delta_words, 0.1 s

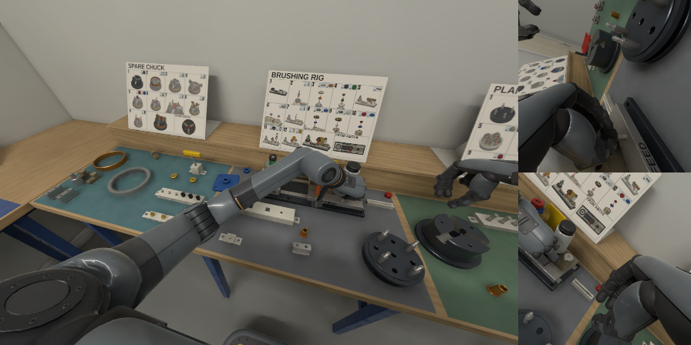R 444 313 261, 0 100 -1, 9 0 100, 16, tips 17 31 123, 25 63 124, 6 63 125, -13 40 67. L 297 457 392, 22 85 49, -96 9 28, 13, tips 17 -34 122, 25 -64 124, 6 -64 124, -13 -41 62. Base. Head 15 42. Camera 1400, 0 67 74, 100 0 0

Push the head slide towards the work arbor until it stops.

R right 0 open 1t500499500i500500500m500500500r500500500 L up 1 tipaway 0 close 13t504471487i499518494m500517492r500500497 B500500500
